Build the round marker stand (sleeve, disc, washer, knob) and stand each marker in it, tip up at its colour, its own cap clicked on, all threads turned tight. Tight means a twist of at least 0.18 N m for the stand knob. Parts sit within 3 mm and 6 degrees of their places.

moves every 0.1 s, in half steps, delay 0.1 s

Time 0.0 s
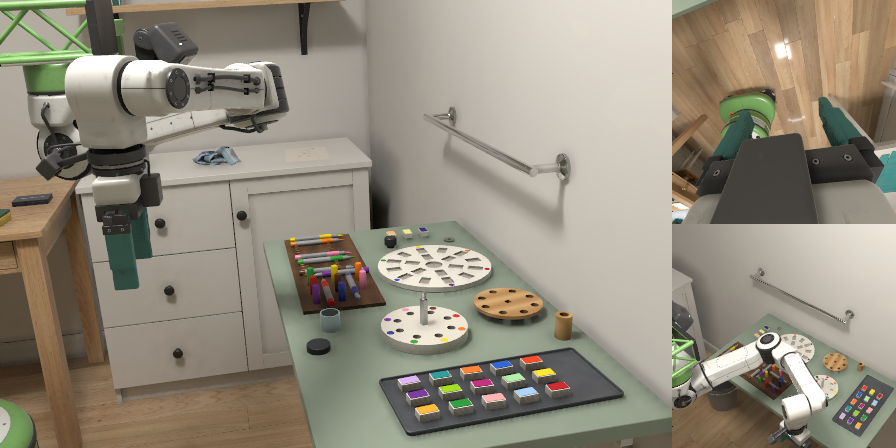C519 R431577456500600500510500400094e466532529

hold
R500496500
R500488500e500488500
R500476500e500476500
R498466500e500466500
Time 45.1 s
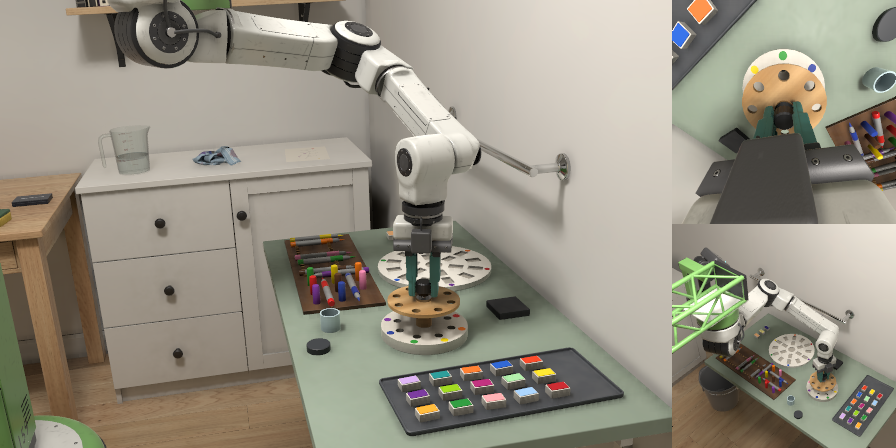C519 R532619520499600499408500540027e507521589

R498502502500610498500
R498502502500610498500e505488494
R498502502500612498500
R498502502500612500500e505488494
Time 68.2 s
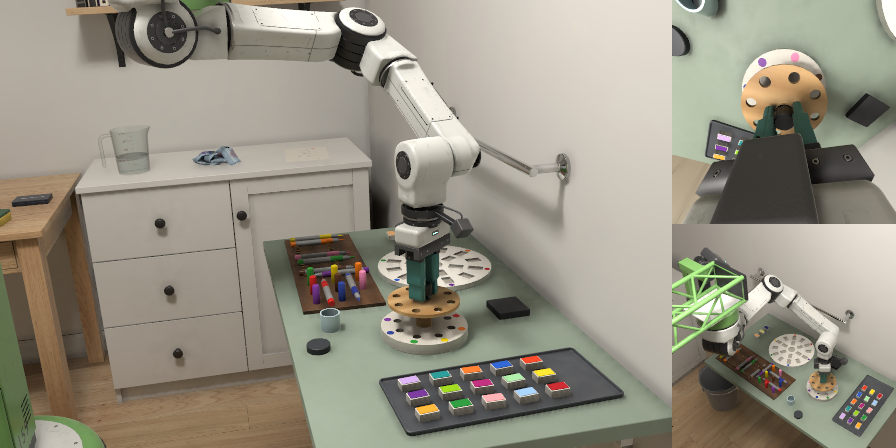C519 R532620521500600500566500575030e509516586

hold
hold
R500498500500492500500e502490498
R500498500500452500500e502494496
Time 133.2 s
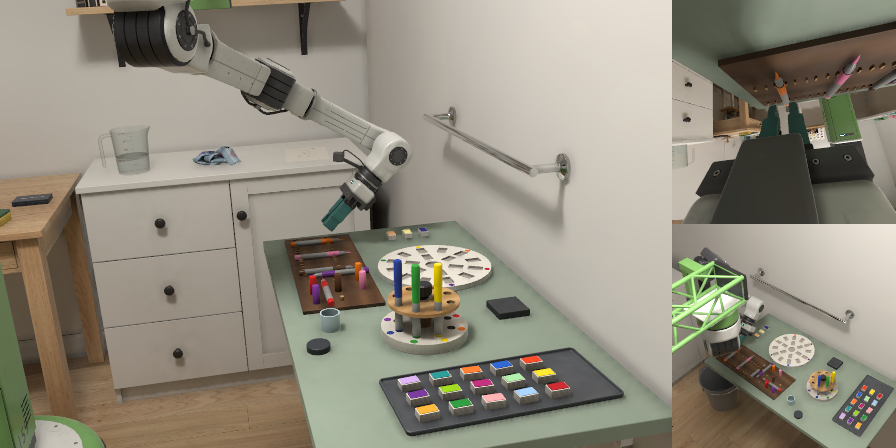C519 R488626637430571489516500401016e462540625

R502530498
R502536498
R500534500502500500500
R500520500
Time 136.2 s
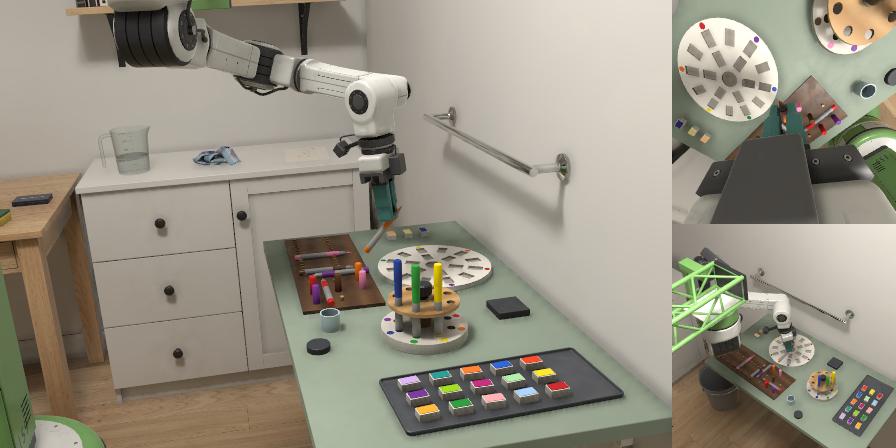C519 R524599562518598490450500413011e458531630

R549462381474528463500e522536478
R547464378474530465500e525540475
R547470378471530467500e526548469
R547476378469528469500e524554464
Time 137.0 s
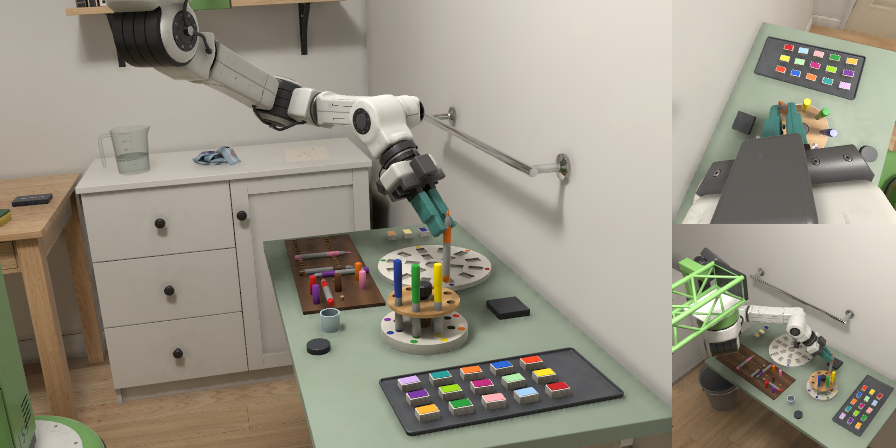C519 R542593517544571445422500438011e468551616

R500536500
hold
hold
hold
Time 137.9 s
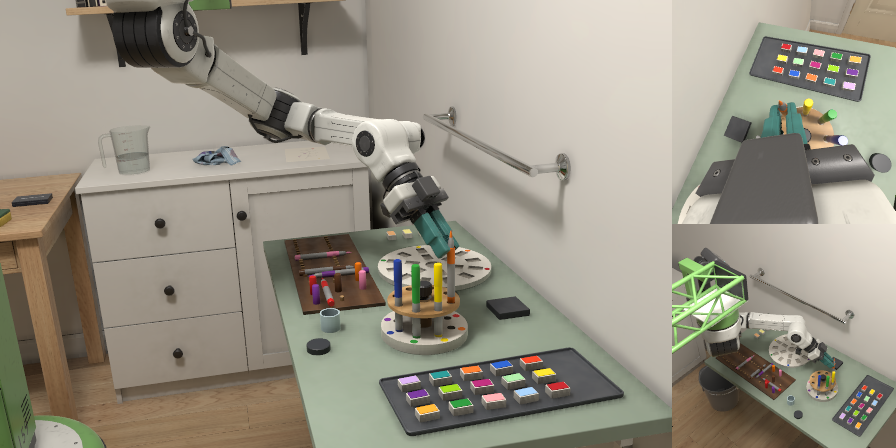C519 R542602517544570444421500438011e465556615

R500554500
R500544500
R498530500
R498514500
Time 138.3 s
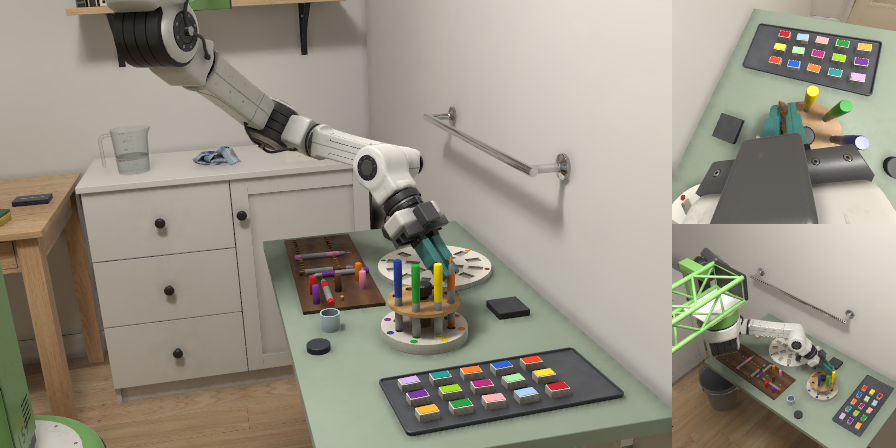C519 R542612517544570444421500438011e463560612

hold
hold
R500500500500500500510
R500500500500500500508
hold
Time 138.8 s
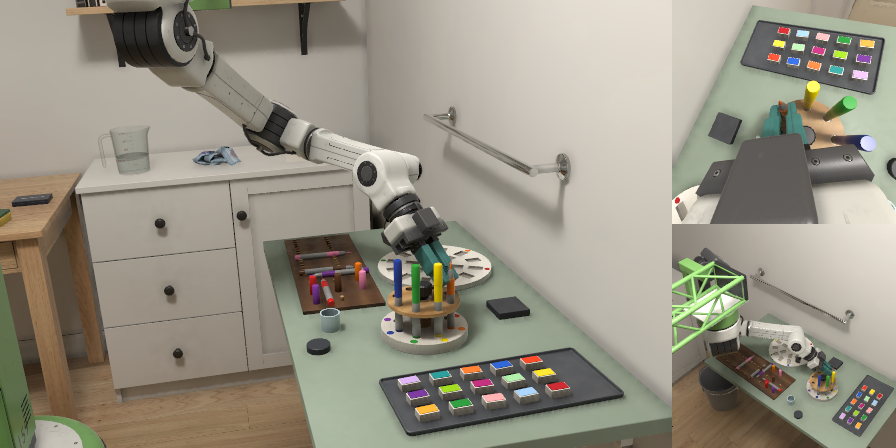C519 R542613517544570444421500438011e463560612

hold
hold
hold
R500482500
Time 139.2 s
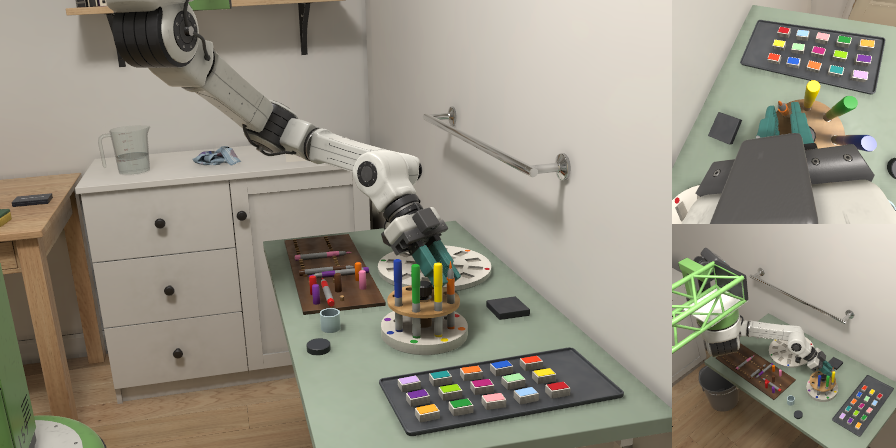C519 R542614517544570444421500438021e463560612

R500456500e511478511
R493438513506498503500
R480434536511496509500
R465454567518494516504
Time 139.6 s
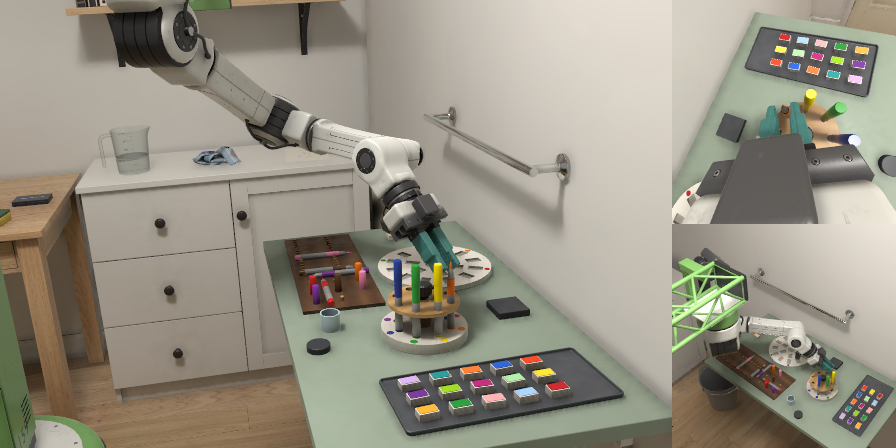C519 R541604519544572446422500437019e464553617

R450488591524492521500
R441516604527490525500e471444543
R438528606529490527500e472444539
R440534606529490527500e472452533
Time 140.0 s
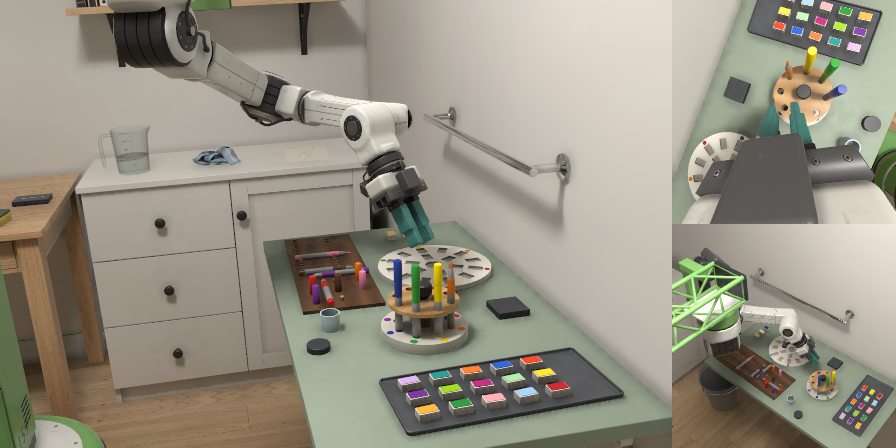C519 R530602539534587463427500432019e458541626

R438540606529490527500e473458527
R438544606527490527500e473462523
R441546604527490529500
R443550598525490527500
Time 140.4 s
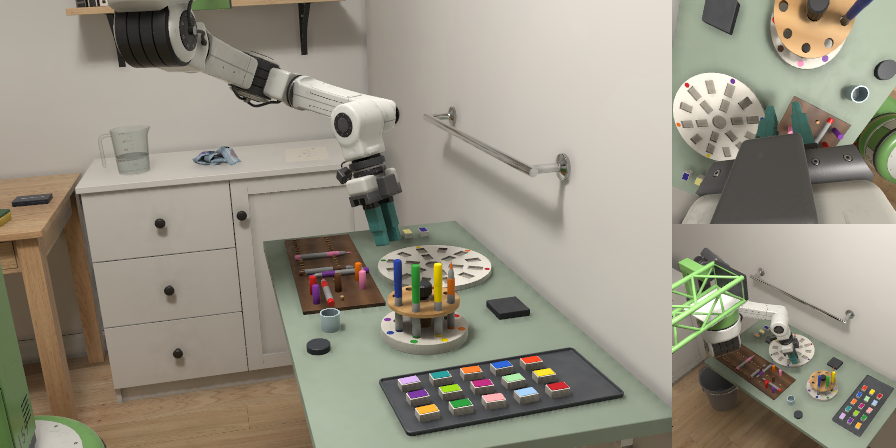C519 R517611561517597484432500427023e452533631

R449550585522492524500
R459548566516494520500
R475544544511496513500
R486534523505498507500
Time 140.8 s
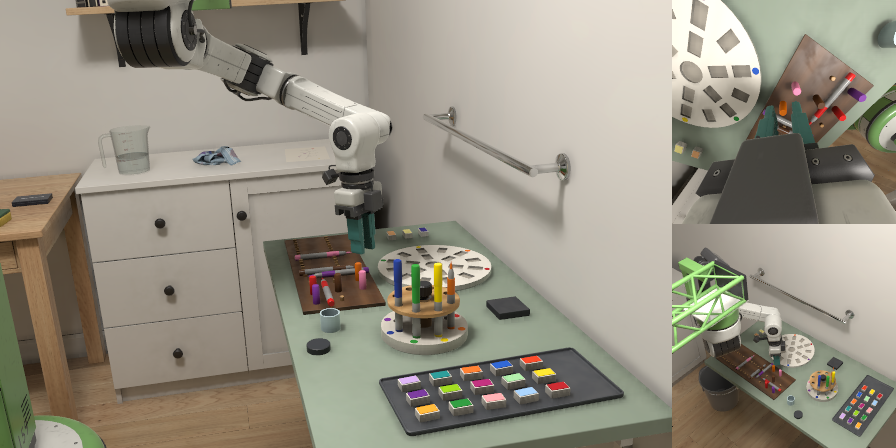C519 R507621578502600498436500423023e450533632

R495516508
hold
hold
hold
hold
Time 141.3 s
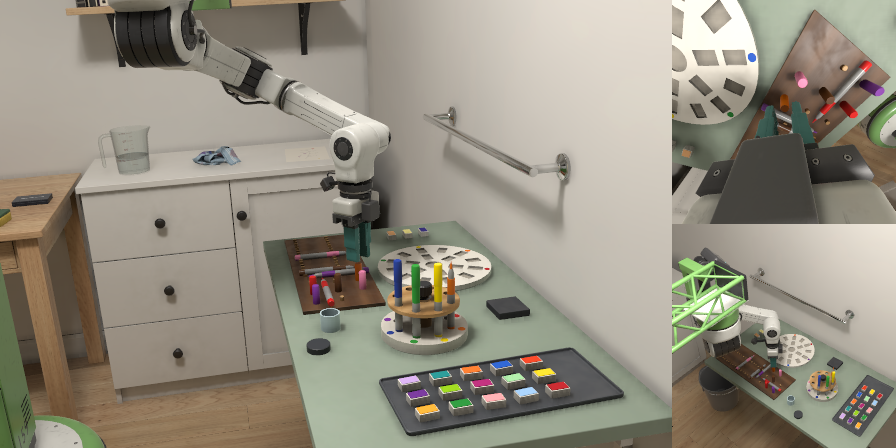C519 R506624580500600500436500423023e449534632

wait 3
R498516500502500500500
R498532500
R498536498
R500530500e505512494
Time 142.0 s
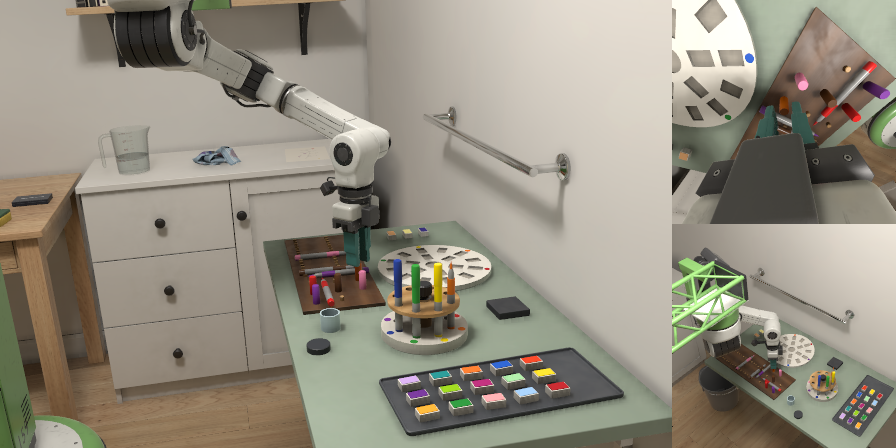C519 R505629579500600500436500423023e450537631

R500518500
hold
hold
R500500500500500500477
hold
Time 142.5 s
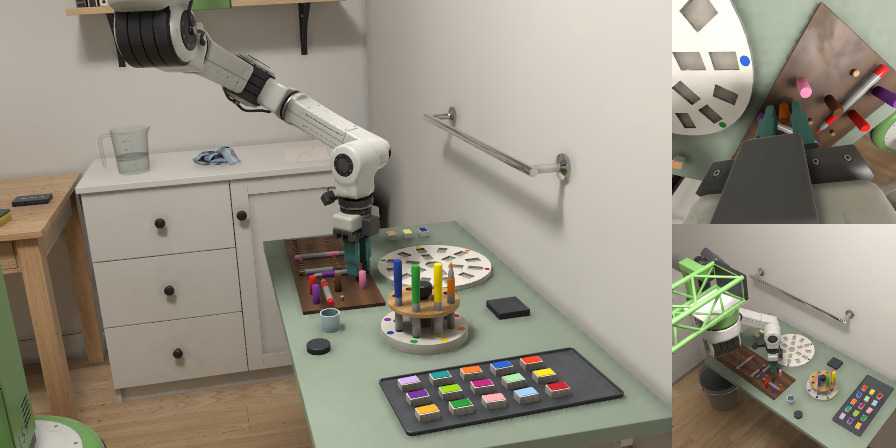C519 R505632580500600500436500423023e451538630

hold
hold
hold
hold
hold
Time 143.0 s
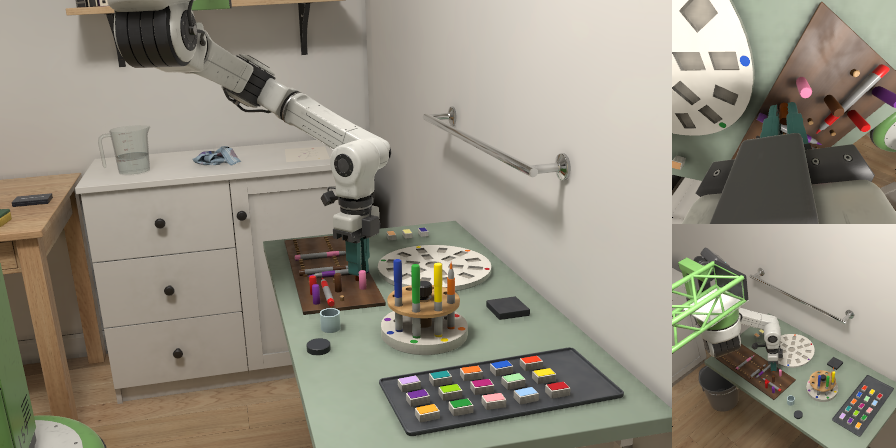C519 R505632579500600500436500423013e451538630

hold
R500472500
R500444498500498500500
R510426481500494500500
R522422462500488500500
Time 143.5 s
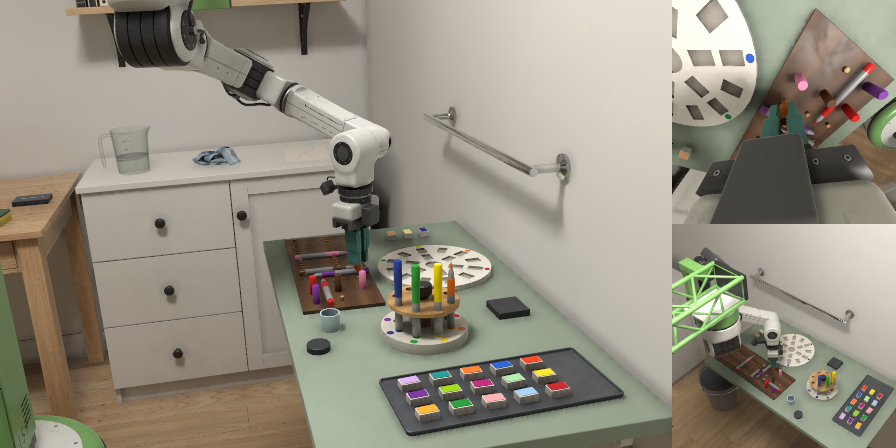C519 R506622578500600500438500422013e451533632

R533428439500480500500e556482486
R542436424500474500500e573492474
R547444417500470500500e582500463
R550452413500468500500e585502455
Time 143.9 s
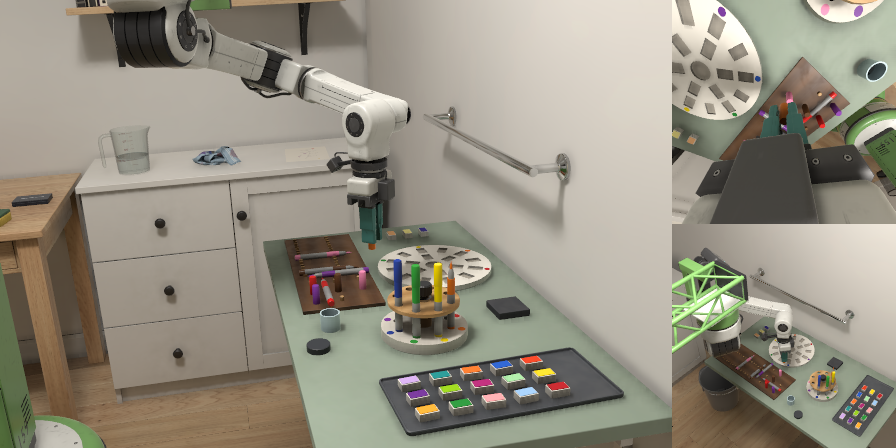C519 R515608563500600500453500412013e466531627

R552458411500470500500e586504447
R552460409500470500500e583504443
R552464409500468500500e579506436
R552468407498466500500e578502428
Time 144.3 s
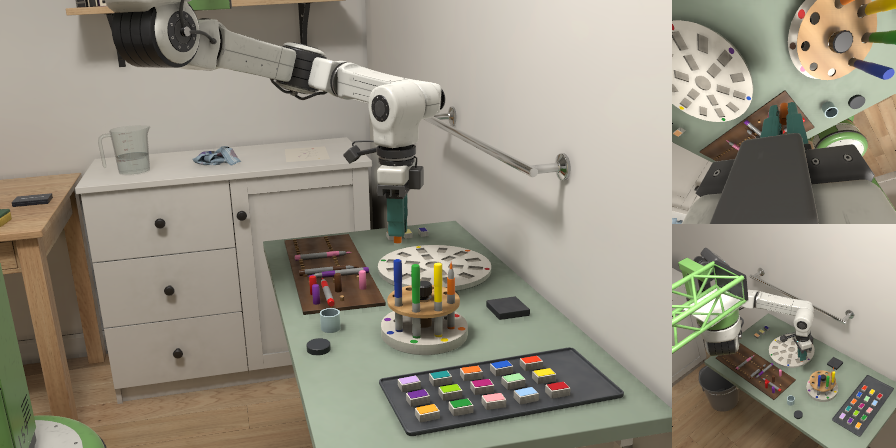C519 R527599544500600501475501403013e484532614

R552474407498466500500e575498424
R554476409500468498500
R549484415500470498500
R542492424500474498500
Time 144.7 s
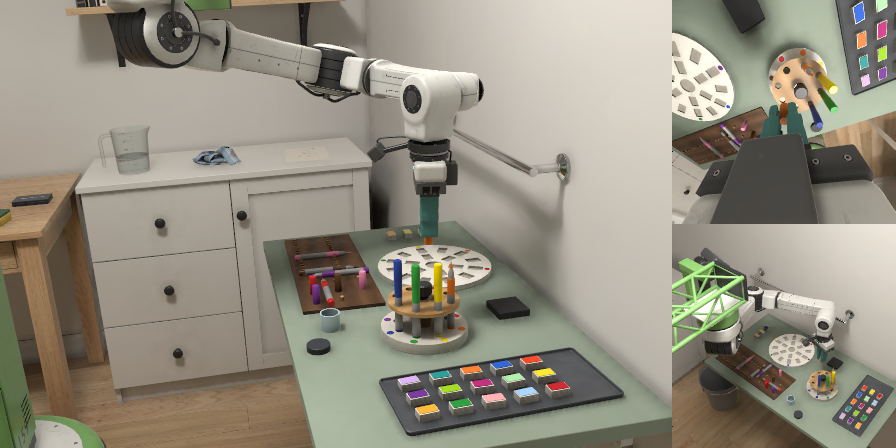C519 R538594524500600500500500400013e499532597

R530508445500482500500
R520522466500488500500
R510518485
hold
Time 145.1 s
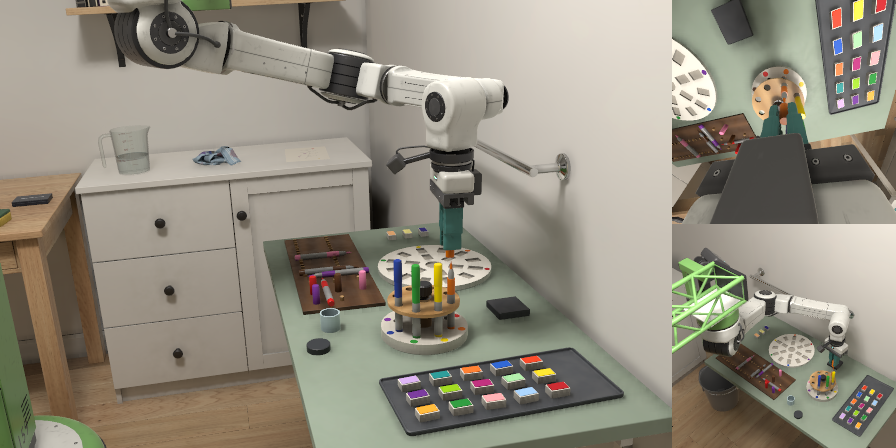C519 R543597516499600501510501400013e504534588

hold
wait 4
R500498502
hold
hold
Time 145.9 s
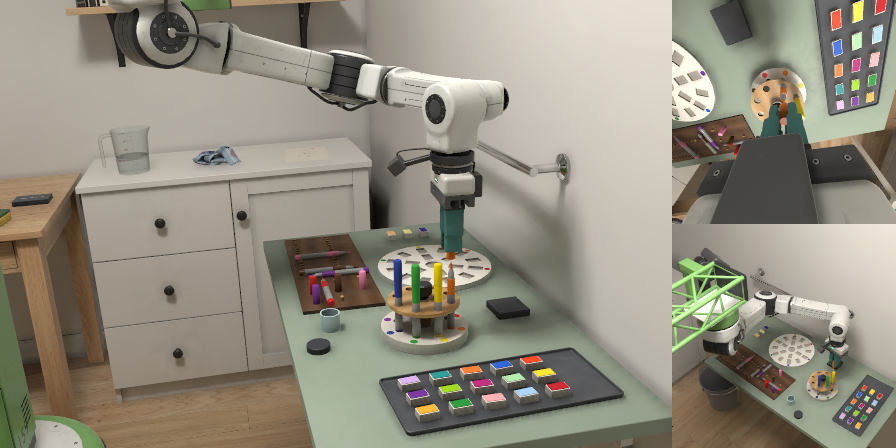C519 R543597516500600500509500400013e504534588

hold
R500504500498500498500
R500512500
R500526500e496508502
R500538500e496512498
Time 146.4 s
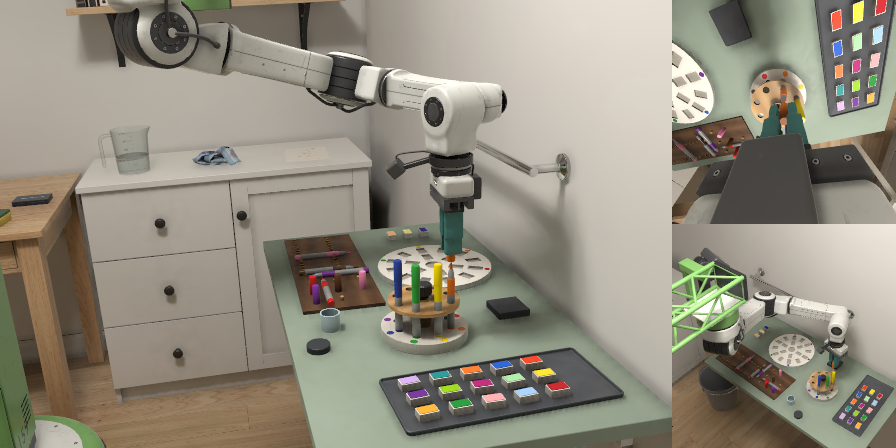C519 R543600516501600500510500400013e503535589

R500536500
R500528500
R498522500
R498518500
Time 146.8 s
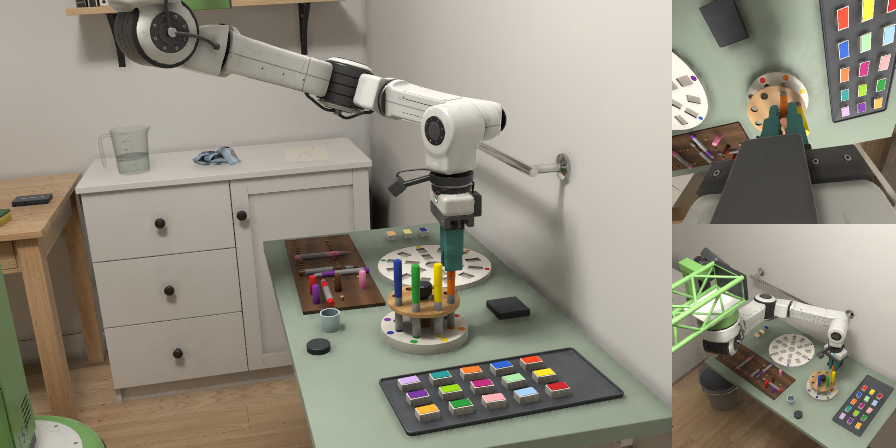C519 R543606516501600500509500400013e502538588

R500514500
hold
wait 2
R498502500
R498492500
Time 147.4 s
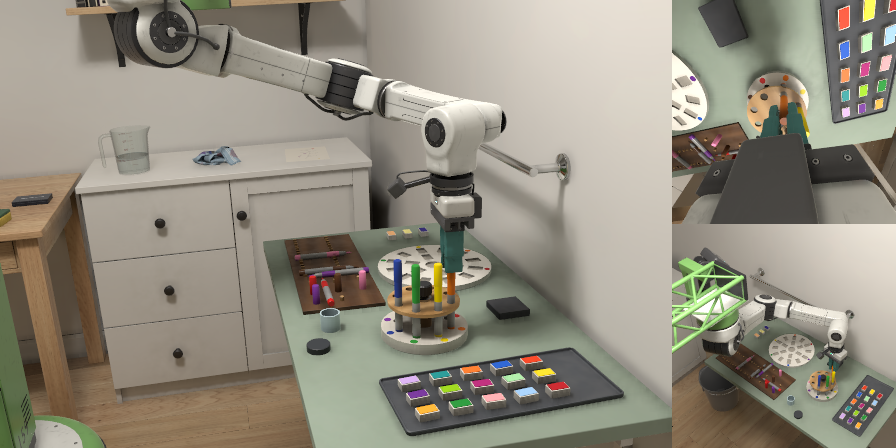C519 R543606516500600500509500400013e502538588

R500490500
hold
R500496500
hold
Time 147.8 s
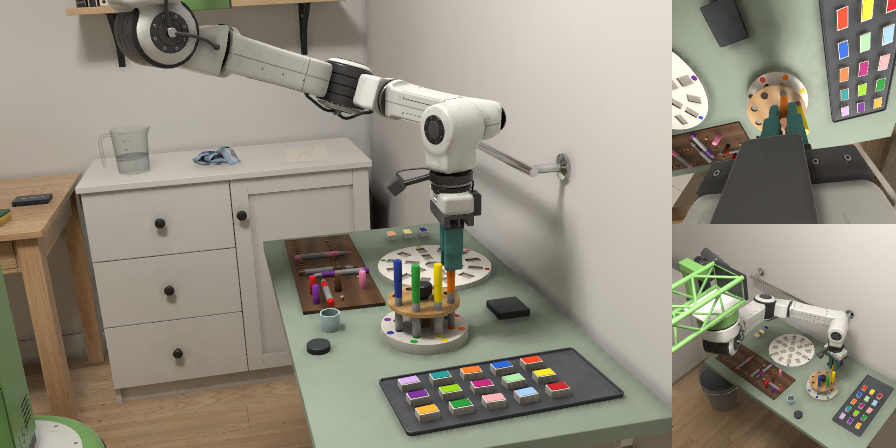C519 R543605516501600500509500400013e503538588

hold
hold
R500504500
R500508500500500500510
R500508500
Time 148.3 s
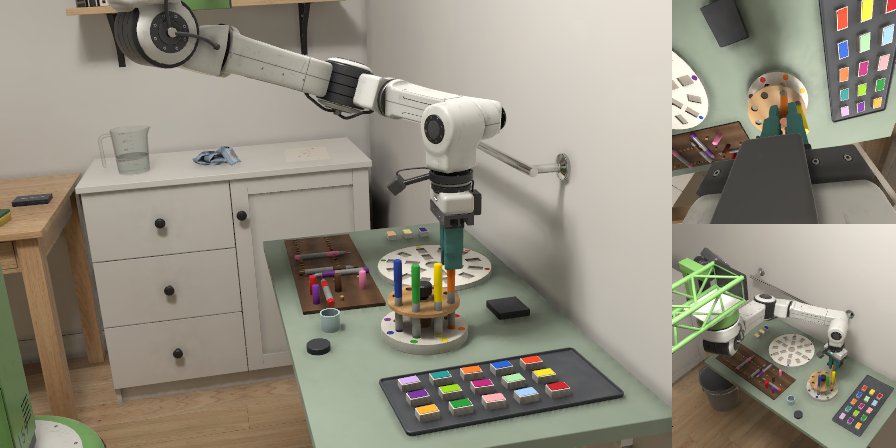C519 R543606516501600500509500400013e502538588

hold
R498500500
hold
hold
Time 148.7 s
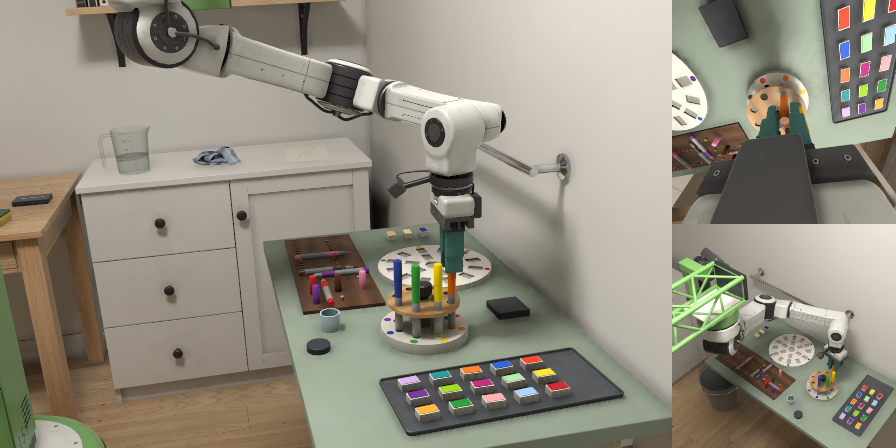C519 R543606516501600500509500400023e502539588

R500494500
R498472502500498500500
R493448507500494502500e502472516
R469446531497476512500e486480539
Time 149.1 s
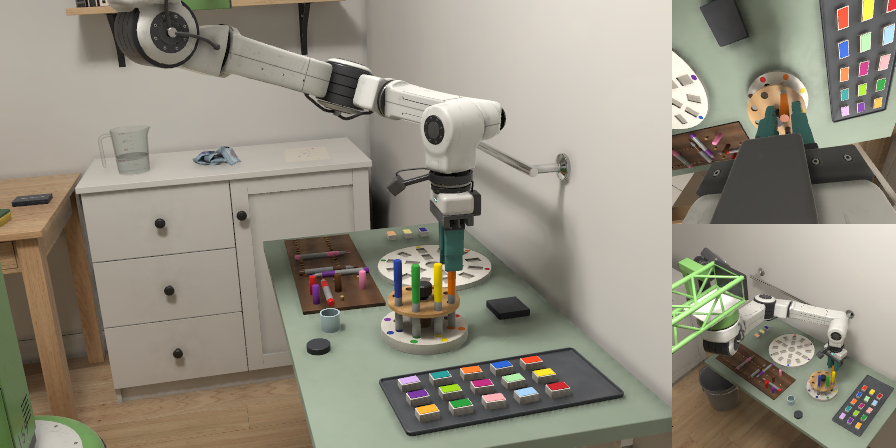C519 R542602516500600500511500401023e503536589

R442462556494456521493e461504560
R426486570491444527500e438528574
R420506572489438529500e417544580
R420522574485436529500e397556579
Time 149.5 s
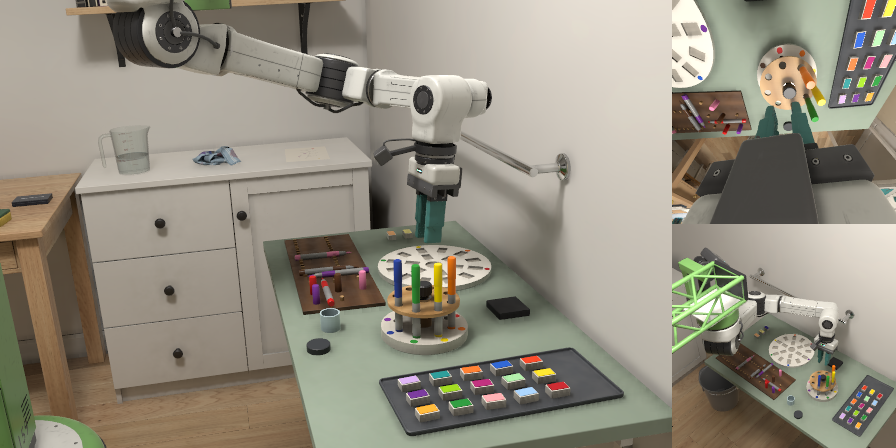C519 R530596528486599492543499410017e490540604

R422530574483436526500
R422534572479438524500
R424536570476438522500
R426540569474438517500e329562538
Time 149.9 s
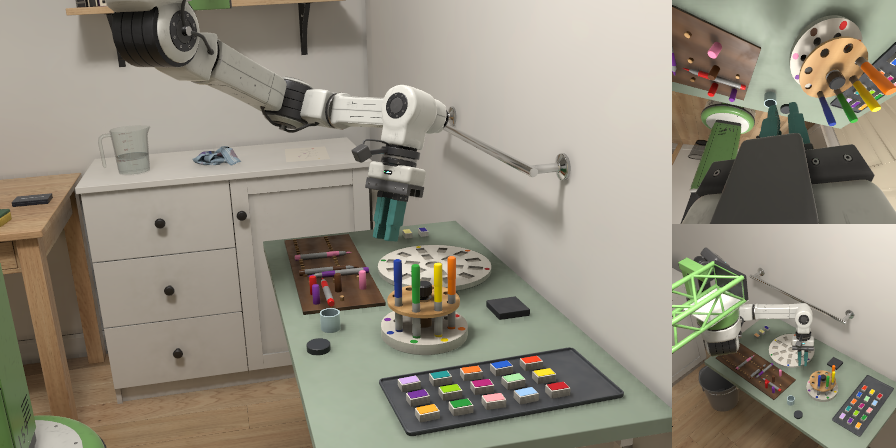C519 R513603544478592469580499440016e460555618

R430542569472438515500e324550523
R434544569473440511500e324538507
R438548570473442507500e327536483
R443550564475446505500
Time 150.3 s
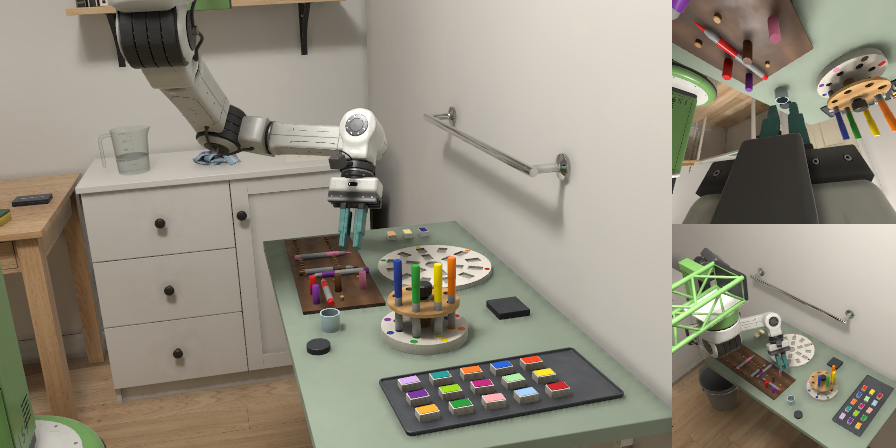C519 R498612559490581443598499482016e421564619

R452550557478452502500
R465548543484466500500
R477542526490480501500
R489528511496490500500
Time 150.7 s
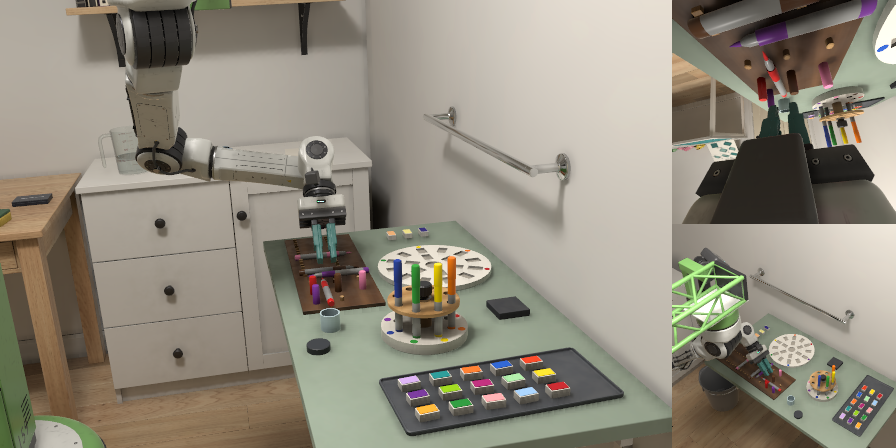C519 R489623569509571431599500513016e401570610

hold
hold
hold
R502518502500500502500
